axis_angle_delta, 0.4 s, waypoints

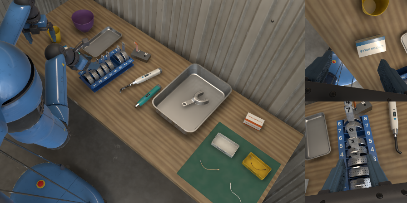R 542 32 121, 64 -14 -76, -22 -98 0, 44. L 509 288 142, 6 0 -100, 64 -76 4, 94. Base. Camera -52 -619 1145, 47 27 -84, 55 -84 4

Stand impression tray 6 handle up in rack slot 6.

right position: 8.7 -2.0 0.1; rotation: -0.19 -0.98 -0.11 1.2
base: 0.0 0.0 0.0
